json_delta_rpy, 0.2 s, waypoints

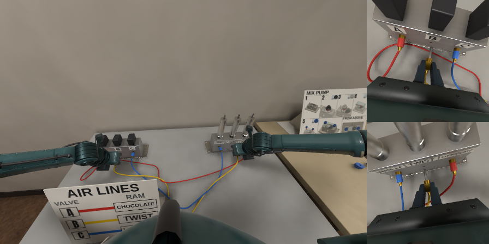R 472 -312 62, 45 -1 -89, 0 -100 1, 13. L 473 284 61, 43 0 -90, -1 -100 -1, 13. Base. Camera 114 -8 577, 77 -7 -63, -9 -100 0

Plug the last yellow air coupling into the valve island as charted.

{"right": {"position": {"x": 4.0, "y": -0.4, "z": -2.0}, "rotation": {"roll": -0.1, "pitch": 0.3, "yaw": 0.4}, "grip": 0.00}, "left": {"position": {"x": 4.2, "y": 1.6, "z": 0.0}, "rotation": {"roll": 0.1, "pitch": -0.5, "yaw": 0.3}, "grip": 0.00}, "base": {"forward": -0.1, "left": 0.0, "turn_left": 0.0}}
